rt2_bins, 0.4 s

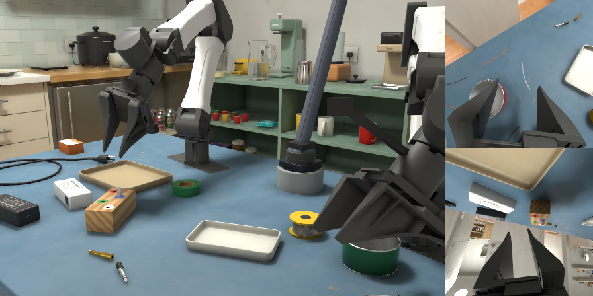R 341 -195 885, 68 26 -68, -57 78 -27, 33. L 309 313 885, 66 -18 -73, -51 -81 -27, 75. Camera 713 602 1108, -61 -75 -25, -77 63 -1

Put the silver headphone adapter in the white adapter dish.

0 145 180 121 170 129 127 151 128 128 128 128 128 128 0
